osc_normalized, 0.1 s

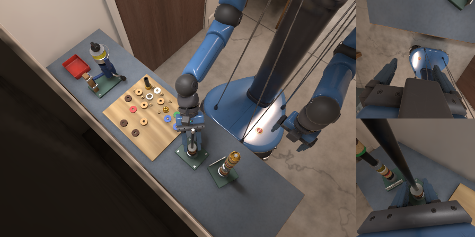R 587 16 106, 48 57 -67, 76 -65 -1, 38. L 338 240 125, 0 0 -100, 0 -100 0, 94. Base. Camera 759 162 892, -25 -30 -92, -70 72 -5

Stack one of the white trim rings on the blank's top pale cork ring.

[-0.014, -0.022, 0.006, 0.000, 0.000, 0.000, 0.06, 0.000, 0.000, 0.000, 0.000, 0.000, 0.000, -1.00, 0.000, 0.000, 0.000]
